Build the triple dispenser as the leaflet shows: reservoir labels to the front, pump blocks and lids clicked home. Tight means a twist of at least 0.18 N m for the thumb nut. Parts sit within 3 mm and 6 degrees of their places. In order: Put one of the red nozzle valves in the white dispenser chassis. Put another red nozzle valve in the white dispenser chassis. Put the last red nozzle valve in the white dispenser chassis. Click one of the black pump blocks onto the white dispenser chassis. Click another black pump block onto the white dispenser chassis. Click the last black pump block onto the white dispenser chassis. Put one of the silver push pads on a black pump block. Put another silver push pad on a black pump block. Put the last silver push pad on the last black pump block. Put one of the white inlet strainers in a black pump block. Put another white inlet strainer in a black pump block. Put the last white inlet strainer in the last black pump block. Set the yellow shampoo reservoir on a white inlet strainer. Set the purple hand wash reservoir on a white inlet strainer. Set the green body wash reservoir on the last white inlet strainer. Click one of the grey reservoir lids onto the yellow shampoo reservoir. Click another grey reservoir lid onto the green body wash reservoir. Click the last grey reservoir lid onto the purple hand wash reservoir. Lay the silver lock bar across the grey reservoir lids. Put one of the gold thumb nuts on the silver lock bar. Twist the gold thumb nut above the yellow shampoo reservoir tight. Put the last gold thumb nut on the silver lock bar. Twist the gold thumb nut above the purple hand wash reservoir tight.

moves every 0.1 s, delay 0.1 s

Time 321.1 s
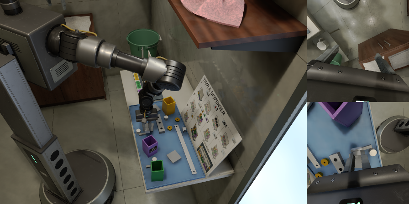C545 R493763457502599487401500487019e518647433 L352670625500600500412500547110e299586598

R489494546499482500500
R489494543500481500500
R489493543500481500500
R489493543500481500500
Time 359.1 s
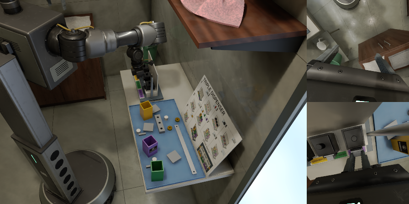C545 R485751536518598491522487403019e503645505 L352671626500600500412500547110e299585598

R500504501
R500503502502500500500
R500504501505500501500
R500505500508500502500
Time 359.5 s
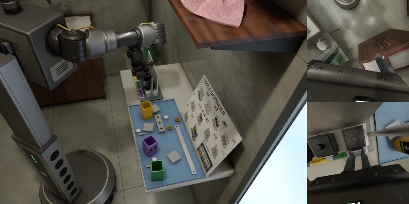C545 R486753536517598493522489403019e503646505 L352671626500600500412500547110e299585598

R500506500509500503500
R500507499506500502500
R500509499
R500501500
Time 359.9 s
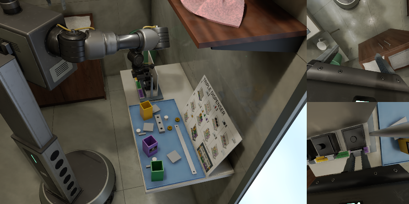C545 R486753536516599503522499403019e507647499 L352670625500600500412500547110e299585598

hold
hold
hold
hold
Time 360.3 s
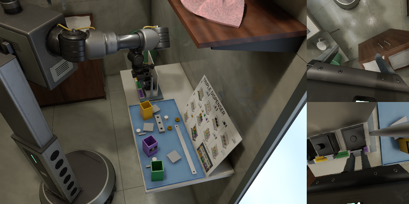C545 R485754536515599502522499403019e507647498 L352671626500600500412500547110e299586598

R501499501
R501498500
R501494500501500500500
R501492500499500500500
